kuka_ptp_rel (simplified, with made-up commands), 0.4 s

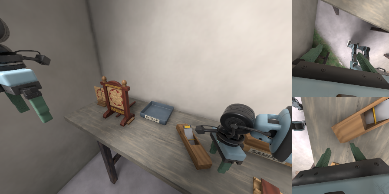R joints 131 30 -100 96 -85 85 -37, 539 -141 69, 3 -4 -100, 98 21 2, 62. L joints 55 127 1 119 133 -94 23, 317 417 297, 0 0 -100, 0 -100 0, 110. Torso joints 332. Base. Camera 223 34 462, 83 33 -45, 37 -93 0

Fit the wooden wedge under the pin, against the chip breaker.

R: PTP_REL {A1 4.73, A2 9.43, A3 -5.55, A4 16.75, A5 -10.91, A6 1.44, A7 -18.04}
L: PTP_REL {A1 -0.12, A2 -0.06, A3 -0.07, A4 0.18, A5 -0.11, A6 0.17, A7 0.10}
SET_torso({t1 1.4})
